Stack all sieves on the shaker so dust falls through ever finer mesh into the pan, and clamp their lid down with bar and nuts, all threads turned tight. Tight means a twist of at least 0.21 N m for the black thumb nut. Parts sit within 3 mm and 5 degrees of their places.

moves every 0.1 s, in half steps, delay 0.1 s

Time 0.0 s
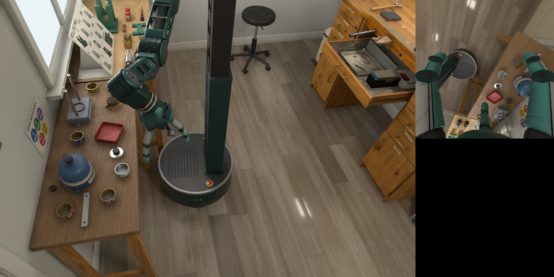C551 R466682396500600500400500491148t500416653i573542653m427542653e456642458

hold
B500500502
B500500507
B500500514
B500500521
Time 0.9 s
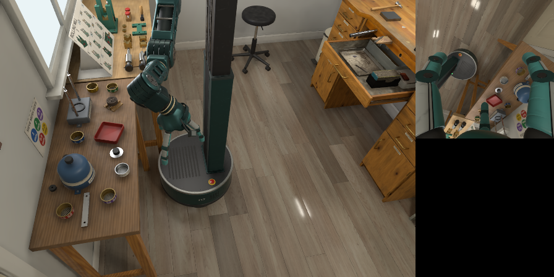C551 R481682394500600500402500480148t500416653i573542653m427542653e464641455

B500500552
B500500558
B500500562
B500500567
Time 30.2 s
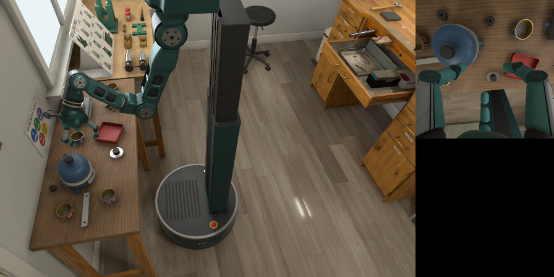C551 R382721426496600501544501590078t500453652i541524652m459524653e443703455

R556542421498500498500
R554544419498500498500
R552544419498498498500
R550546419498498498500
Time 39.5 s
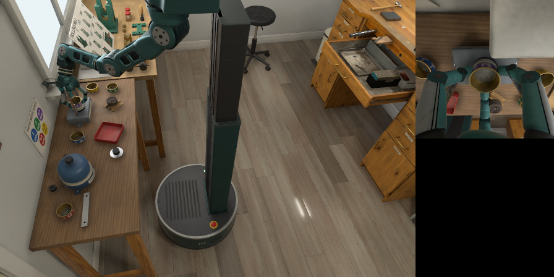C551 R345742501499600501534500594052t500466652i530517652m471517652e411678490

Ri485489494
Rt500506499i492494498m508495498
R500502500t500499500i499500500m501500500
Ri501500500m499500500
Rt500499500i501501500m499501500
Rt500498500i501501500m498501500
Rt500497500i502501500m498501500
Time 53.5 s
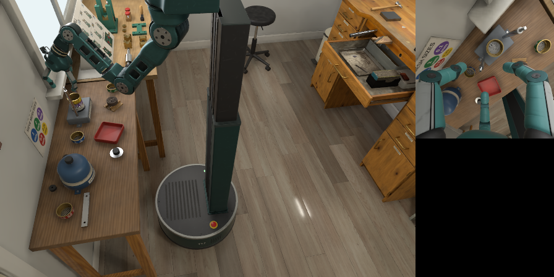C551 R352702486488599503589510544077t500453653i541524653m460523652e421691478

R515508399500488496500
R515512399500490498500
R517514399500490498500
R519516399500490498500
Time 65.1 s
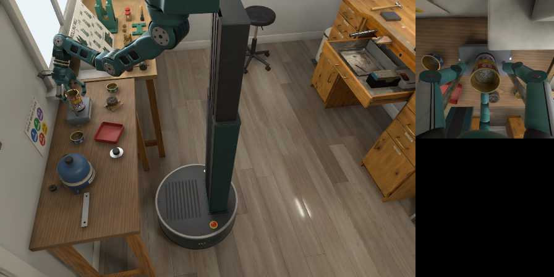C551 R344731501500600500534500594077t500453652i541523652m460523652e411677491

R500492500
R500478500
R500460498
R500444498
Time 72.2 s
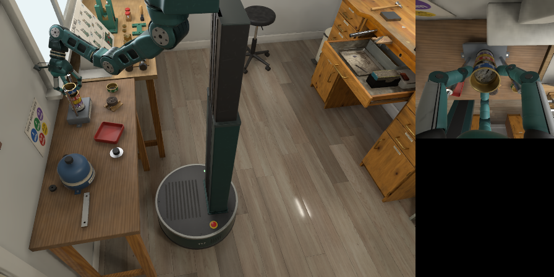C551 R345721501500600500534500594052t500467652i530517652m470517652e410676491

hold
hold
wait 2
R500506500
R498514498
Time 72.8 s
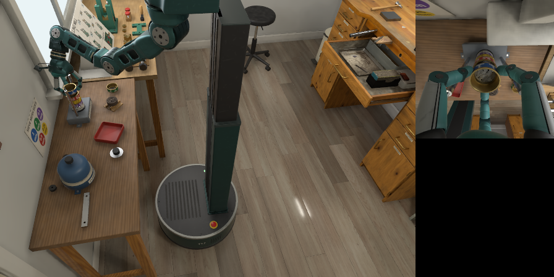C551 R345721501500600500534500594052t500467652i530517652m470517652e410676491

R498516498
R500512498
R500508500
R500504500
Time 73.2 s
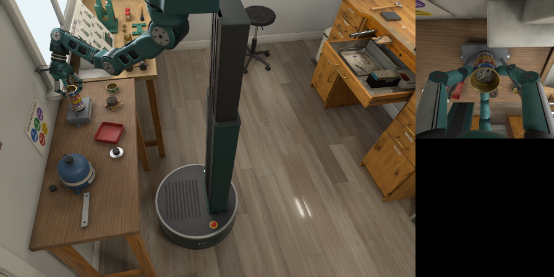C551 R344724501500600500534500594052t500467652i530517652m470517652e410676491

R500502500
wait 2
Rt500507498i491495497m509495497
Rt500499500i499500500m500500501
Ri501500500m499500500
Rt500498500i501501500m499501500
Rt500498500i502501500m498501500
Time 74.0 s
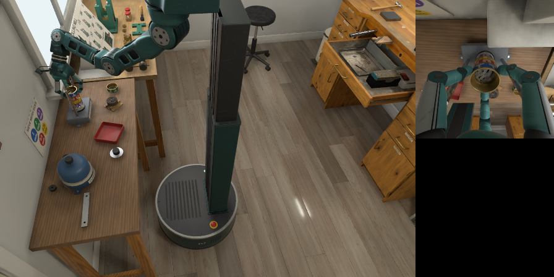C551 R344725501500600500534500594055t500465653i532518653m469518653e410676491

Rt500498500i502501500m498501500
Rt500492500i507504500m493504500
Rt500489500i508505500m491505500
Rt500491500
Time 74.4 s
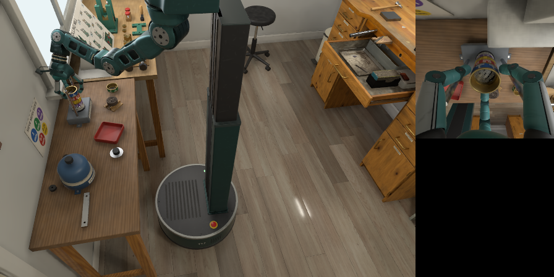C551 R344725501500600500534500594065t500459653i536521653m465520653e410676491

hold
hold
hold
R500492500
R500476500
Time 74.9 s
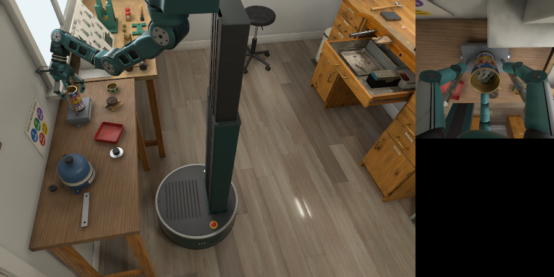C551 R344725501500600500534500594078t500453653i541523653m459524653e410676491

R500452498500502502500
R500428496500502504500
R500418494500508506500
R502422494500514508500
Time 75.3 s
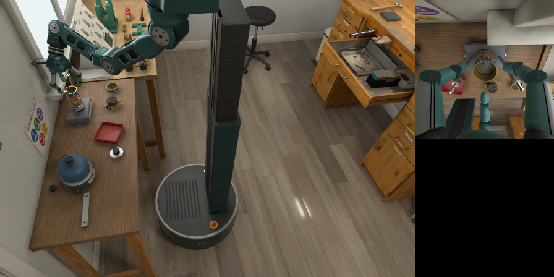C551 R344711500497600500537501593078t500453653i541524653m459524653e409675491

R506438506498518506500
R513456523498522504500
R522478539500526500500
R533502550500528498500
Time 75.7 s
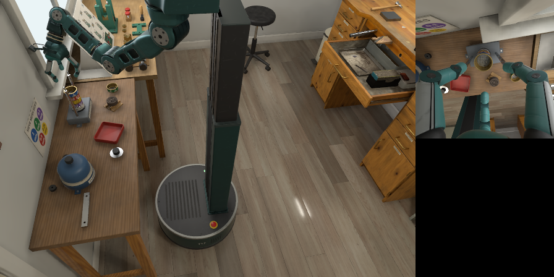C551 R346701503493600501549503587078t500453653i541524653m459524653e410676493

R541524558498530498500
R549544559498532498500
R553558561498532498500
R551566559498532498500
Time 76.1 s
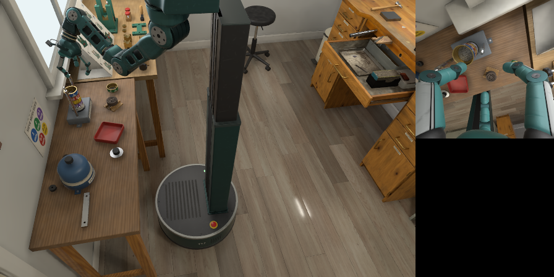C551 R356707516495600500568503573078t500453653i541524653m459524653e418681497

R547568560500530498500
R543572560500530496500
R537574560500532496500
R533574560500532498500
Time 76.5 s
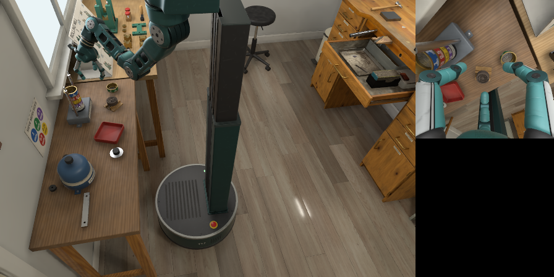C551 R366723529497600500583502555078t500453653i541524653m459524653e428688499

R533574560500532498500
R531572558500530498500
R527562549500526498500
R518546535502518498500
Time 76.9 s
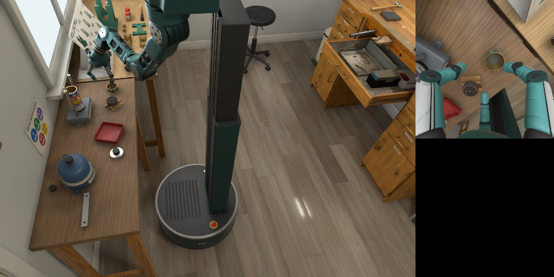C551 R373740543499600499595501532078t500453653i541524653m459524653e435691502

R511528523502512498500
R507514512502506500500
R502506506
R500502502500502500500
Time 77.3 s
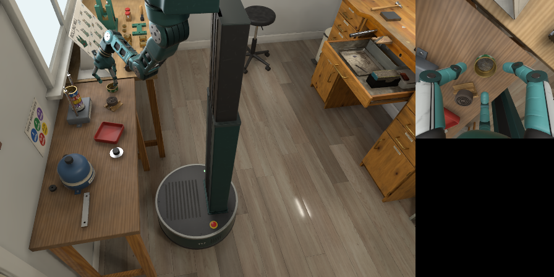C551 R375744546500600500596500527078t500453653i541524653m459524653e436691502

hold
R500500498
hold
hold
hold
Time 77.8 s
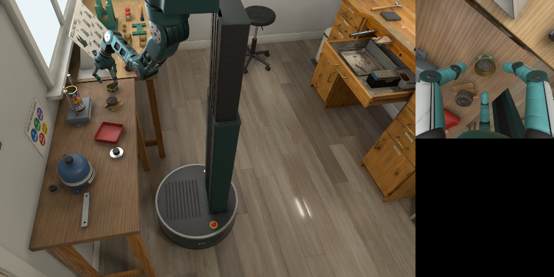C551 R375744546500600500597500526078t500453653i541524653m459524653e436691502

R500510500t500505500i496497500m505497500
R500524500t500504499i495497499m505497499
R500538500t500502500i498499500m502499500
R500548502t500502500i498499500m503498500
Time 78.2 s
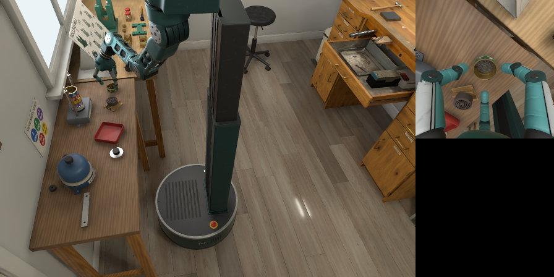C551 R375748546500600500597500526070t500457652i537521652m463521652e436691502

R500542502t500507499i492496499m508495498
R500530500t500502500i498499500m502499500
R500518500i501500500m499501500
R500508500
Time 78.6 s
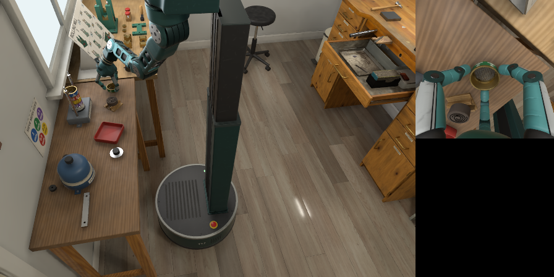C551 R375756547500600499597500526061t500460652i533519652m467519652e436690503

R500502500
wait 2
Rt500505500i496498500m504498500
hold
Rt500505500m504498500
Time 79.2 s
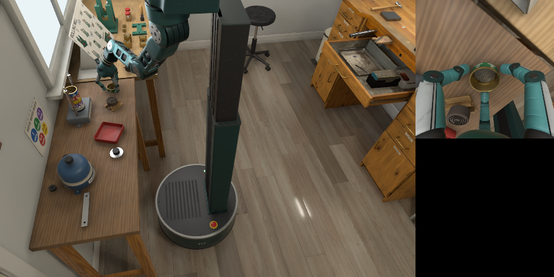C551 R375757547500600500597500526065t500459652i536521652m465520652e436690503

Rt500505500i496498500m504498500
Rt500505500i496498500m504498500
Rt500499500m504498500
Rt500503499
Rt500508497i491495497m509495497
Rt500514496i485491495m515491495
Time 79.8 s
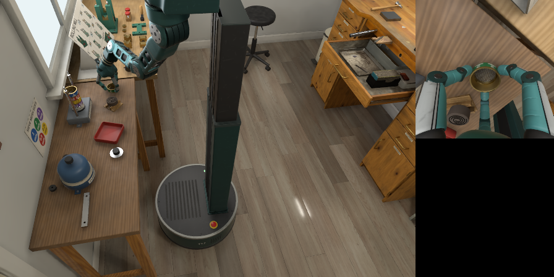C551 R375757547500600500597500526053t500466652i531518652m470517652e436690503

Rt500514496i483490494m516490494
R500492500
R500478500
R498460492
R495446480
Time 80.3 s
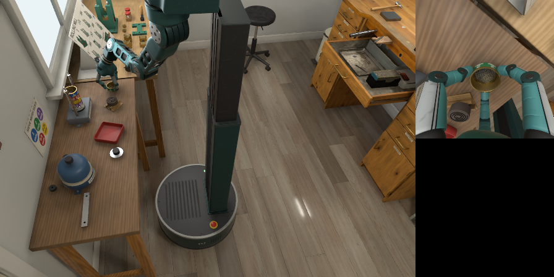C551 R375754547500600500597500526052t500466652i530518652m471517652e436691503

R490436464
R487430447500500500500
R484428435500502502500
R484430429
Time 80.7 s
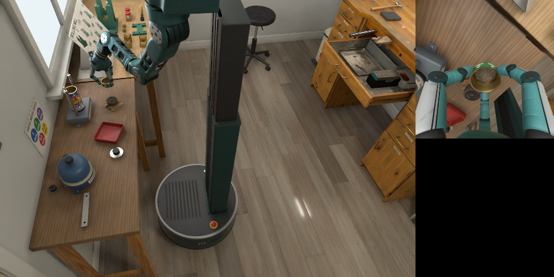C551 R373739537499600500597500526052t500466652i530518652m471517652e437694498

R482432429500502500500
R480432429
R472432431500504500500
R464434434
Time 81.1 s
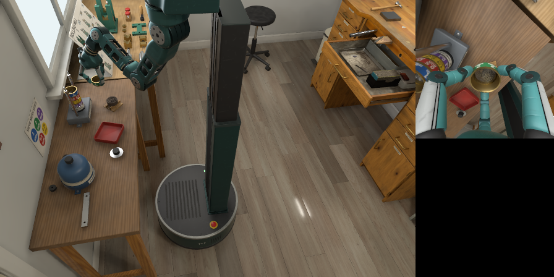C551 R368723520499600501597501524052t500466652i530518652m471517652e434695490

R453442436498504498500
R437452441498504498500
R429460448498504498500
R430470456500504500500
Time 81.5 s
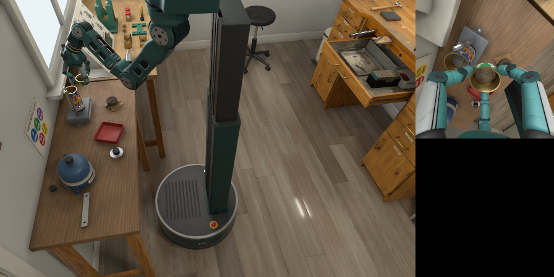C551 R355712507500600500598500521052t500466652i530518652m471517652e423690487

R440482465500504500500
R457498474500504500500
R475514485
R492528494
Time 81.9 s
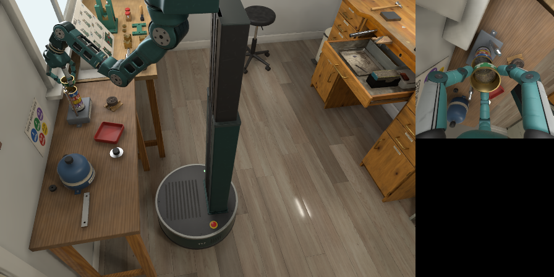C551 R345710501501600500598499518052t500466652i530518652m471517652e416685484

R500528498
R500518500
R500508500
hold
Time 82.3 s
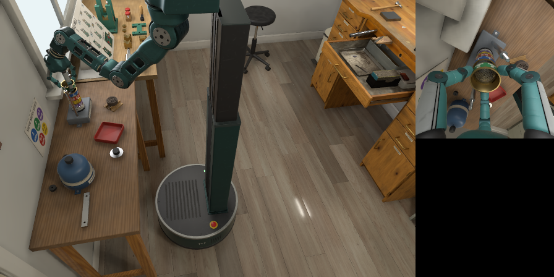C551 R345715501500600500598500518052t500466652i530518652m471517652e417687483

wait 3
Ri484490494
Ri485490494
Ri485490494
Ri485489494
R500504500i485489494
R498512500i485489494
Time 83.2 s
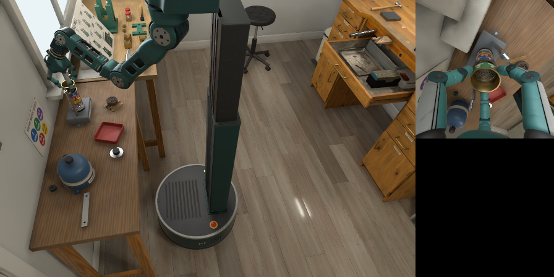C551 R345716501500600500598500518052t500466652i530518652m471517652e418687483

R498516500500500498500i485489494
R500514500i485489494m516490494
R500510500i485489494m516490494
R500508500i485489494m515490494
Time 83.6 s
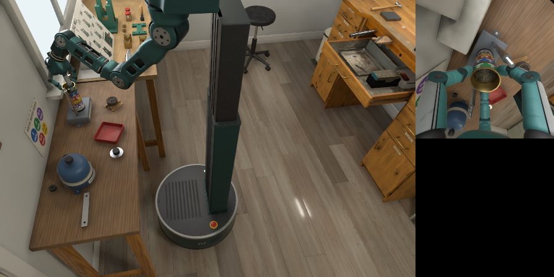C551 R344719501501600500598499518052t500466652i530518652m471517652e418687483

Ri485489494m515490494
Ri485489494m515490494
Ri485489494m515490494
Ri485489494m515490494
Ri485489494m515490494
R502502500t500507498i492494497m508495497
Rt500501500i499500500m501500500
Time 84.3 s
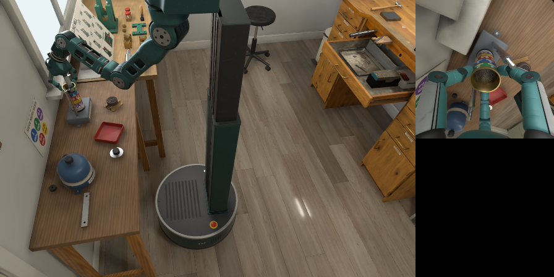C551 R344719501501600500598499518052t500466652i530518652m471517652e418688483

R500502500t500499500i501500500m499500500
Rt500498500i501501500m499501500
Rt500498500i502501500m498501500
Rt500498500i502501500m498501500
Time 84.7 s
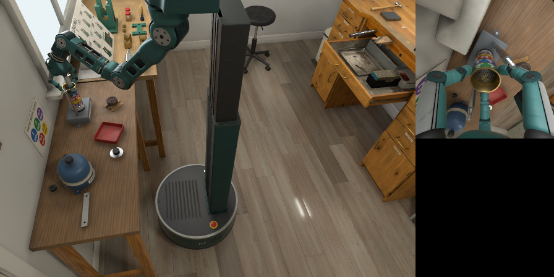C551 R344720501501600500598499518057t500463652i532519652m469518652e418688483

Rt500493500i506504500m493504500
Ri505503500
hold
Rt500498500
